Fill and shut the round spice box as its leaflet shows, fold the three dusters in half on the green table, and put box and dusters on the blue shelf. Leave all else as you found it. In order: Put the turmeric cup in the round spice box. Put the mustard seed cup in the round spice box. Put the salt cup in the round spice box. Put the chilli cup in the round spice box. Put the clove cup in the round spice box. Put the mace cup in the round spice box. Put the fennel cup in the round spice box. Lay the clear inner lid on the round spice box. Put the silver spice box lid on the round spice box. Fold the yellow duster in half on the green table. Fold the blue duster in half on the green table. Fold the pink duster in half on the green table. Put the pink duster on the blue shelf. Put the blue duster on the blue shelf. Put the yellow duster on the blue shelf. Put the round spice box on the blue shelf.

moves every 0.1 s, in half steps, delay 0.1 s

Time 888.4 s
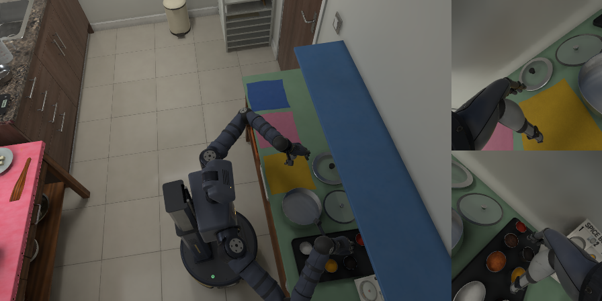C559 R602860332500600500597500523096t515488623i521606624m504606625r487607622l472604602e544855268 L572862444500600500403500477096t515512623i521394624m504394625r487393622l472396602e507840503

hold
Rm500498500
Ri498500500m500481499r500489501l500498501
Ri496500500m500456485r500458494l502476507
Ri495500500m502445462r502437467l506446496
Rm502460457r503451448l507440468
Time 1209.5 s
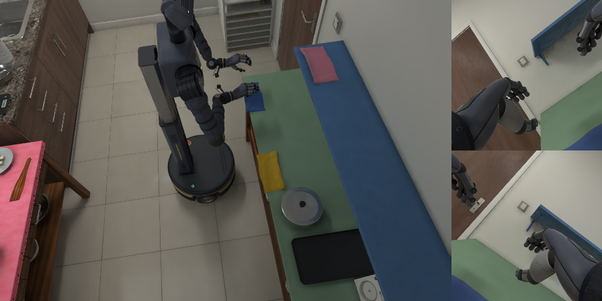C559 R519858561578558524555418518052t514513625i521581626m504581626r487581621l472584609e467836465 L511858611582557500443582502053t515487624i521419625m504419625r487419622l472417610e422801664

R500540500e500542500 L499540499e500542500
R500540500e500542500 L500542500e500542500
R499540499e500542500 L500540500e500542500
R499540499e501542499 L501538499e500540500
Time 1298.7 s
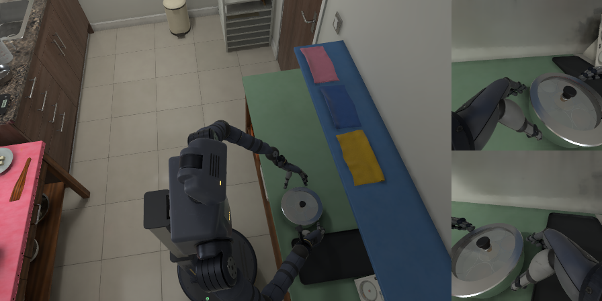C559 R580884361489576564599500516095t515491624i521601626m504602626r487602622l473600604e514816270 L571884417511577437401500484095t515508624i521397625m504398625r487397622l472398604e476806454

R498522510 L501522489
R498516507 L500516492
R498512504 L500512492
hold
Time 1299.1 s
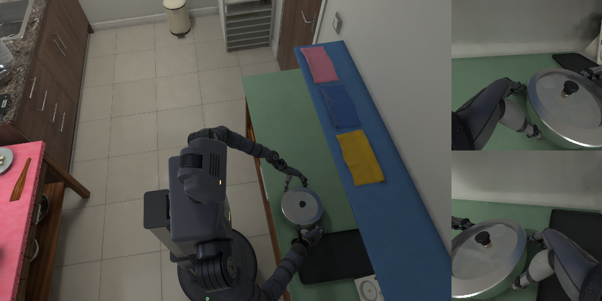C559 R579888363490576564599500516095t515491624i521601626m504602626r487602622l473600604e514817273 L571888415511577437401500484095t515508624i521397625m504398625r487397622l472398604e476809451

R500500500
hold
hold
R504502504 L504500499
R507504507 L507502499
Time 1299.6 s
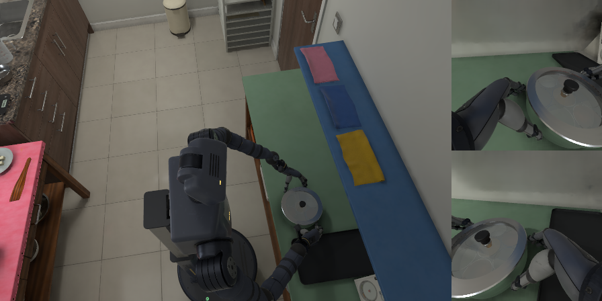C559 R579889363490577564599500516095t515491624i521601626m504602626r487602622l473600604e514817274 L571889415511577437401500484095t515508624i521397625m504398625r487397622l472398604e477809450

R507504510 L510504499
R505504509 L508504500499500501500
R503502506
hold
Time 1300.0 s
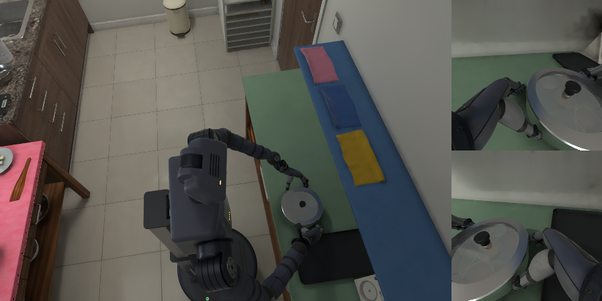C559 R581889365490577564599500516095t515491624i521601626m504602626r487602622l473600604e516817276 L573889415510576436401500484095t515508624i521397625m504398625r487397622l472398604e478809449

hold
Rt501500500i500502499 L501500499
R498500507 L502500493
R498500513 L502500490
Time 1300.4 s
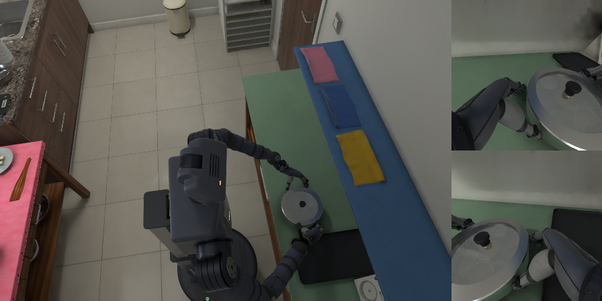C559 R581889365490577564599500516096t514491624i521601626m504602626r487602622l473600604e516817277 L573889414510576436401500484095t515508624i521397625m504398625r487397622l472398604e479809449

R496500514 L501500489
R496500517500498500500t502502501 L501500489t501500500
R496500517t503503501i502503499 L501500489
R495500518t504503501 L502500487t504499501
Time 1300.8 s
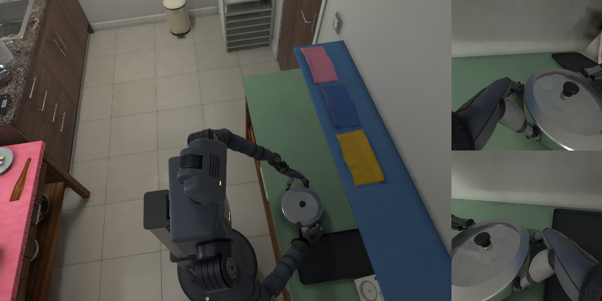C559 R581889366490577563599500516096t512489623i519601626m504602626r487602622l473600604e516817278 L573889413510577437401500484096t512510624i520397625m504398625r487397622l472398604e479809449

R493500519t504502501i503503499r500498500l499500500 L502500487i501501500
Rt504507503i502499501m500499500r500496500l500498501 L501500486t506498501
R495498521 Lt505496502m500501500r500505500l500504502
R495498521 L501502486t505492503i502504502m500502500
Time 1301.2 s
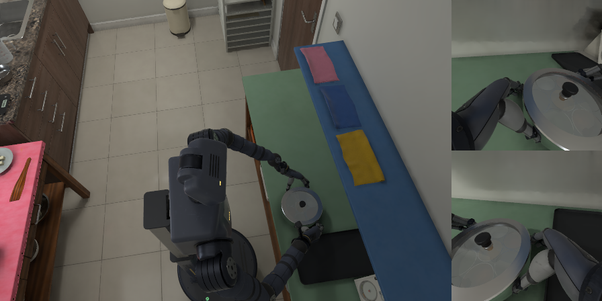C559 R581890367490577563599500516096t511488623i518603625m504602626r487599622l473598606e516817278 L573889412510577437401500484096t511511623i519396625m504398625r487397622l472398604e479809449

Ri503496502
Rt507506503
Ri503496502
Lt506494502i502504501
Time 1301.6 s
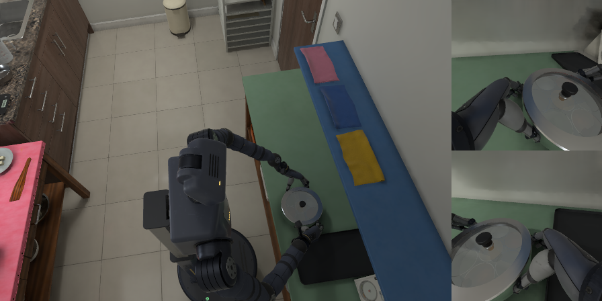C559 R581890367489577563599501516096t510488622i518603625m504602626r487598622l473597606e516817279 L573889412510577437401499483096t510510623i519396625m504400625r487402622l472402606e479809449

L501502489t506495502i502503501
R495498515 L500502494
R496498514 L499502501t506496502i502502501m500499500
R497498511t507504502i503496502 L495502507499500499500i502503501
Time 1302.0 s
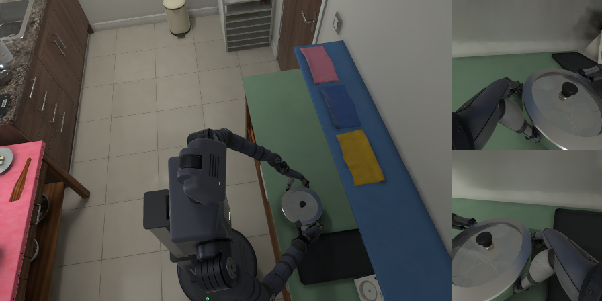C559 R580890367489577563599500516096t510489623i517604624m504602626r487598622l473597606e515817278 L573889412510577437401500484096t511511623i519396625m504400625r487402622l472402606e479809449

R497500508503498497500t507503502i503497502m500501500 L495502510t504496501i501503501
Rt506502501i502497501 L495502507500500497500t502497501i500502501
R494502508502500496500t505504502i502496502 L497506503500500494500t500497501i500502501m500502500r500501500
R492504509502500493500t504506502i502494502m500499500 L497510500500500494500t501498501r500503500l500502501
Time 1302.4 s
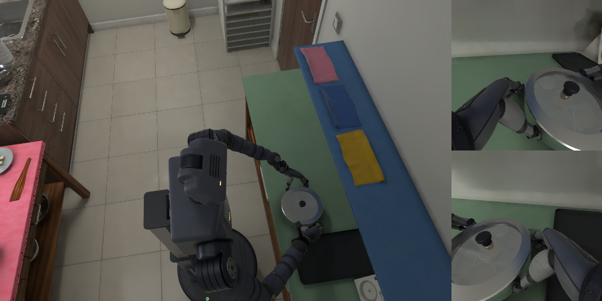C559 R581890367490577564599499517096t512488623i518604624m504602626r487598622l473597606e515817278 L573890414511576437401501484094t514508624i521398625m504399625r487402622l472402606e477811447

R491508511502500493500i502495502 L497510500500500494500
R491508511502500493500t503507502i502494502 L497510500500500494500t501499500
L496508501500500494500
R494506511502498496500i502494502 L499504501
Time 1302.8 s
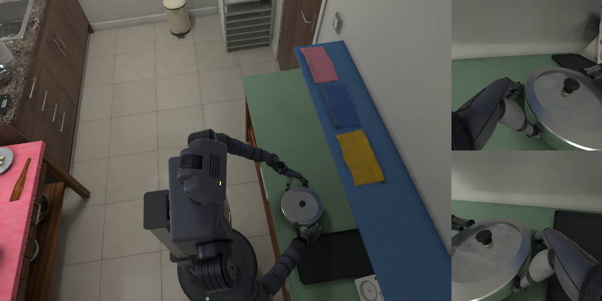C559 R580891367494576564599494516096t513488623i519605624m504601626r487598622l473597606e512819280 L572891414515576437401506484093t515507624i520398625m504401625r487405622l472404606e475814444

hold
Rt502506502 Lt500501500
R494504511500500500500
Rt502505502i502494502
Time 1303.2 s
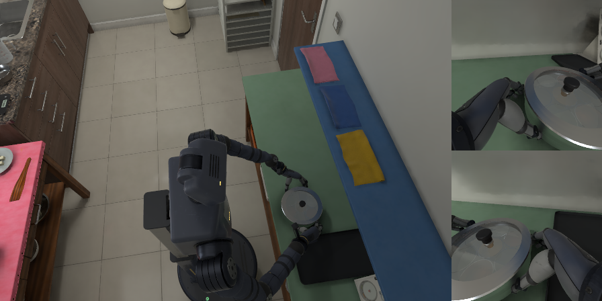C559 R580891367494576565598493516096t513488623i519605624m504601626r487598622l473597606e512819280 L572892414515576437402507484094t515508624i520398625m504401625r487405622l472404607e475814443

Rt502504502 Lt500499500
Rt502506502i502492503
R493502517 L500502497
R493502519 L502502493
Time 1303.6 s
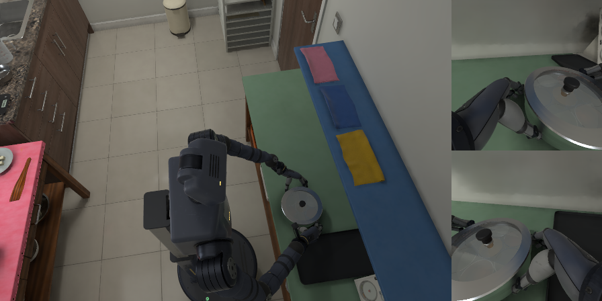C559 R580891367495576565599493516096t512487623i519605624m504601626r487598622l473597606e512819280 L572892414515576437402507484094t514508624i520398625m504401625r487405622l472404607e475814443

R490502522t503507502i502494502 L502500490i501501500
R489504523 L501500489
R490504525t505507503 L501502489t502499501
R490504525t504509503i503495502 Lt503499501
